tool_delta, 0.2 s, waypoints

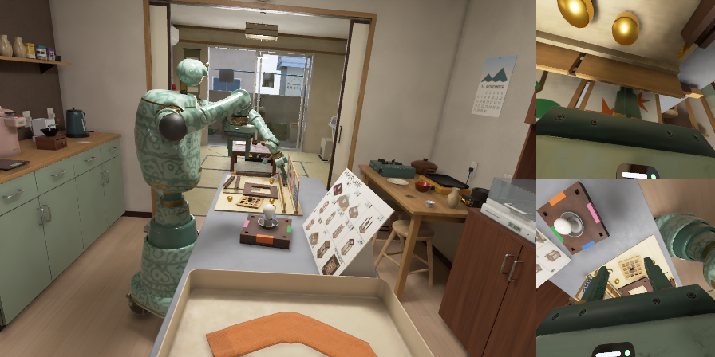R -98 285 1203, 1 100 0, -95 1 32, 62. L 142 522 1732, 44 90 0, -1 1 100, 0. Base. Camera 1405, 2 30 95, 100 -7 0

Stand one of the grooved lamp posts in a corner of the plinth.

R500500500 L501523501500500500500 B500500500
